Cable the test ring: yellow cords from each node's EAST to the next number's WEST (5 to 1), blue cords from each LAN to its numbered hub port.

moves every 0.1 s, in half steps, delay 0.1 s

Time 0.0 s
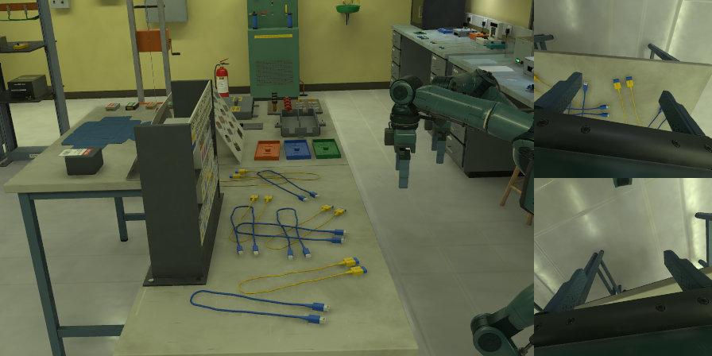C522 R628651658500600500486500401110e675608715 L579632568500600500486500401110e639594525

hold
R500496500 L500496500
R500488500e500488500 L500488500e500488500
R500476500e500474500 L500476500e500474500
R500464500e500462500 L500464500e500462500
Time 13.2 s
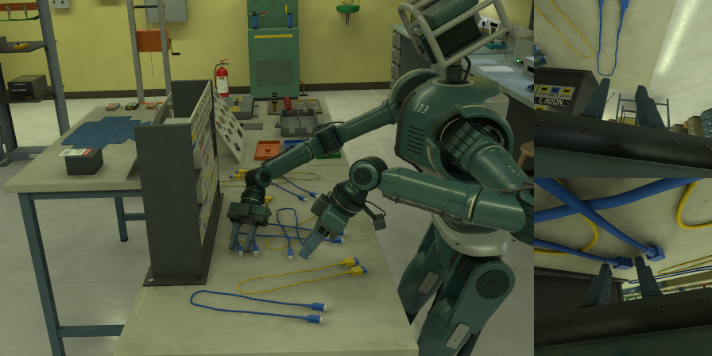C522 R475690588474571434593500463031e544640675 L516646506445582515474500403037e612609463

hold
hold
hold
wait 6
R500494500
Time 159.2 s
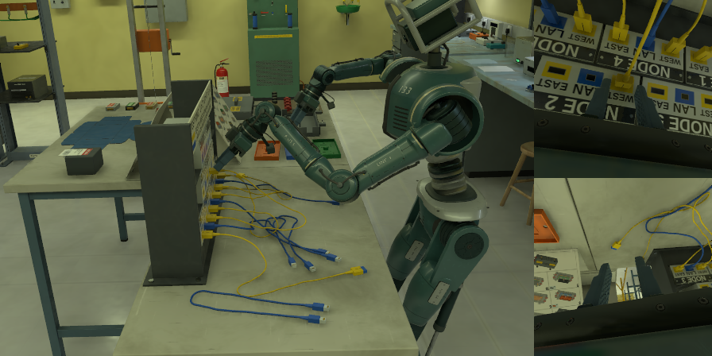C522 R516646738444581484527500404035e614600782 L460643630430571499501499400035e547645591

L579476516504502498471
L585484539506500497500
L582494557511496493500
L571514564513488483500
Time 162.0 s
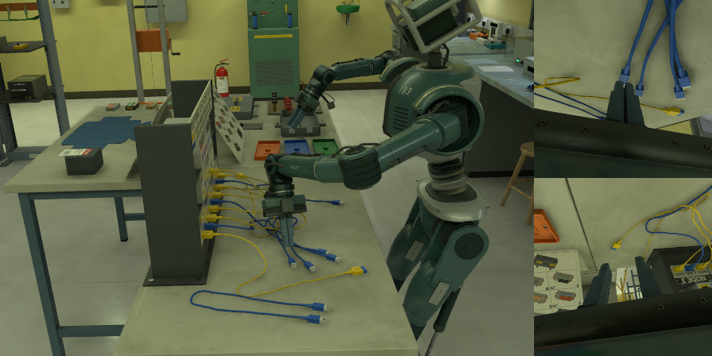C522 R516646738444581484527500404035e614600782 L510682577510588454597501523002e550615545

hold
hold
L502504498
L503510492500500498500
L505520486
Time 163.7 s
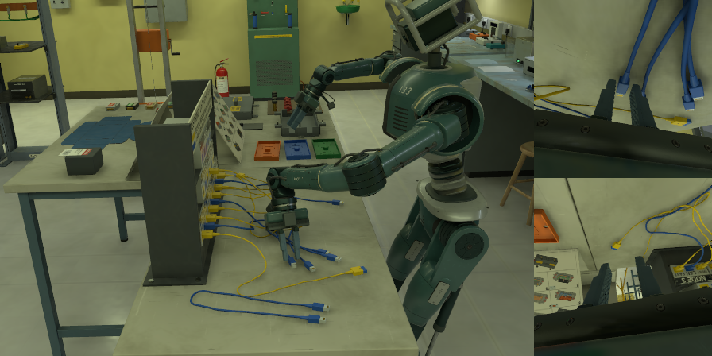C522 R516646738444581484527500404035e614600782 L512691573511588455597500523022e552619543

hold
hold
L500500500500500500478
hold
hold
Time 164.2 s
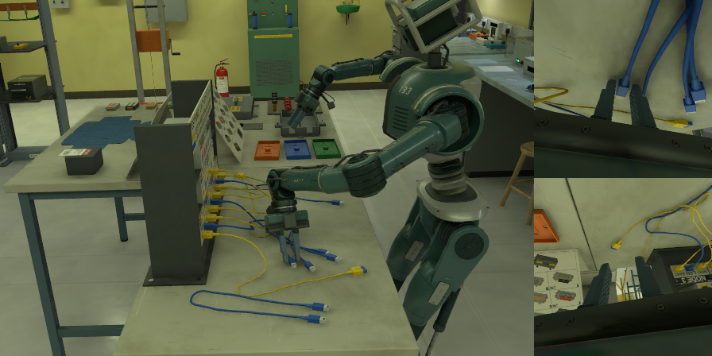C522 R516646738444581484527500404035e614600782 L512691573511588454597500523022e552619543

hold
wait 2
L500494496
L503484490
L508474475
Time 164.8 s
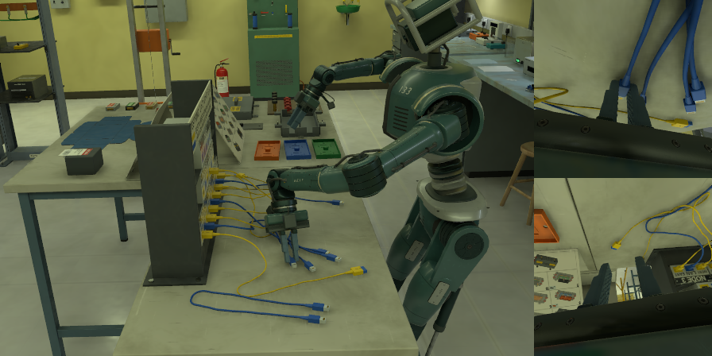C522 R516646738444581484527500404035e614600782 L512691572511588454597500523013e552619543

L514466457
L521462436
L526458422e549464444
L524446424e550460448
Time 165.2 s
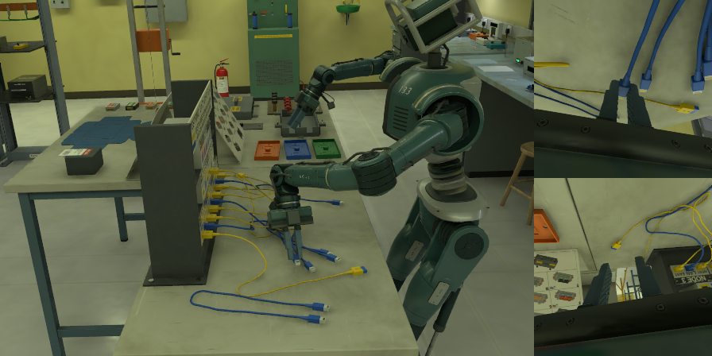C522 R516646738444581484527500404035e614600782 L515684564511588455597500523013e558615535

L519432439
L511416469498504500500
L498410498498510500500
L483418533500520500500
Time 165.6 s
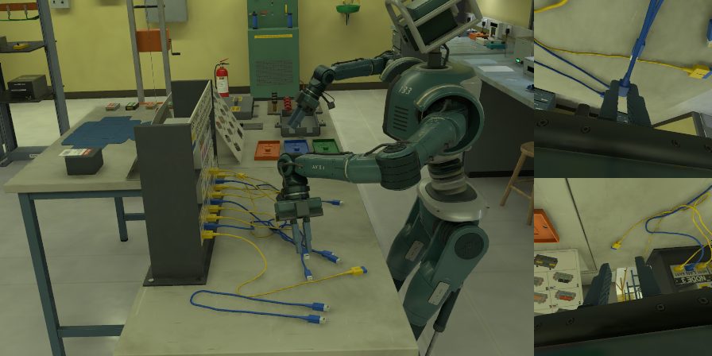C522 R516646738443581484527500404035e614600782 L519670551510588455597500522013e567608526

L471436558500534498500
L461458583500548498500
L454474601500556500500e446472550
L449482608500562502500e445460556
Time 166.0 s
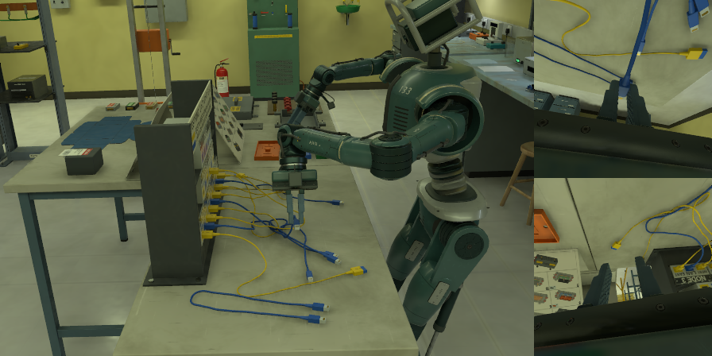C522 R516646738444581484527500404035e614600782 L513656562500588453600499499013e562603531

L449482610500562502500
L449482610500562500500
L451484610502562500500
L451482612502564500500
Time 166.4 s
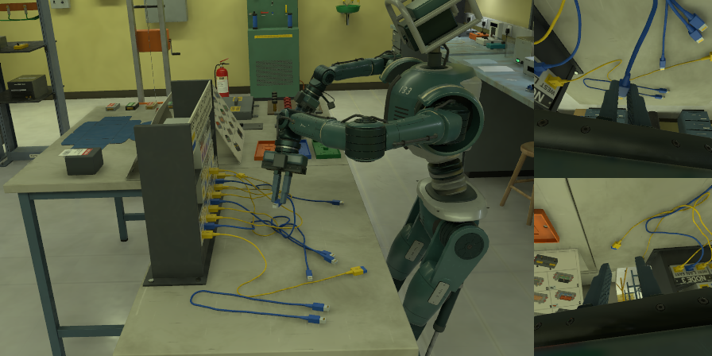C522 R516646738443581484527500404035e614600782 L502653585480588458589499455013e550597543

L451482612502564500500e465484563
L451482612500562500500
L453482613500562502500
L453482615502562502500
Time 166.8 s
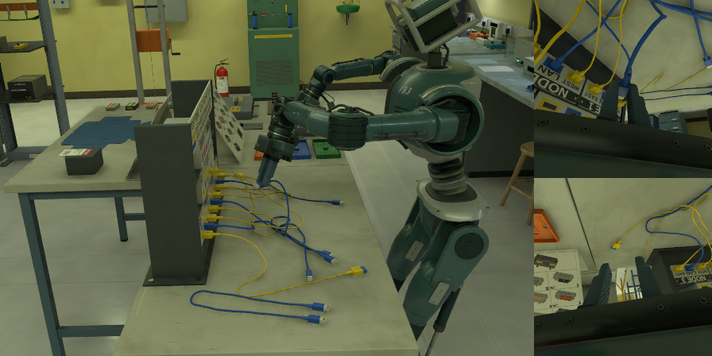C522 R516646738443581484527500404035e614600782 L493649606465589470564499423013e542595556

L453484613502562500500
L454486603500556500500
L451490586500548500500
L447496562502536500500
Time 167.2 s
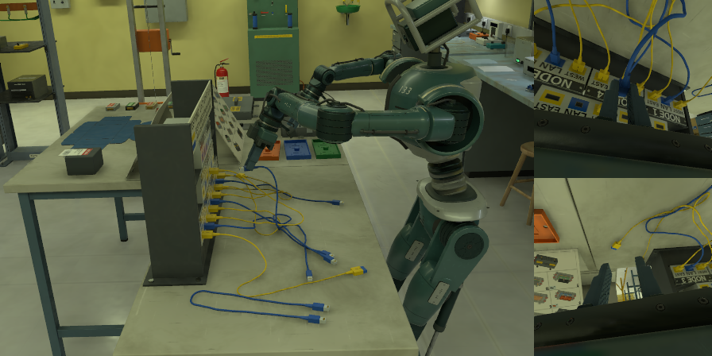C522 R516646738444581484527500404035e614600782 L481646632456589490520499402013e537595569

L443502539502522500500
L444508518500510502500
L450510504
L464508497
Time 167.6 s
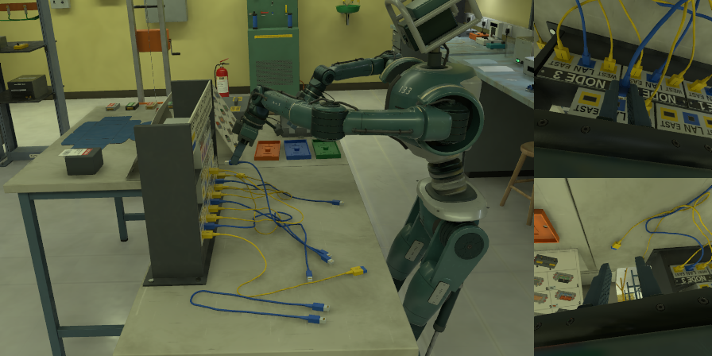C522 R516646738444581484527500404035e614600782 L469646642455589499501499400013e535597579

L478506496
L490502499
L496500500
L500500500
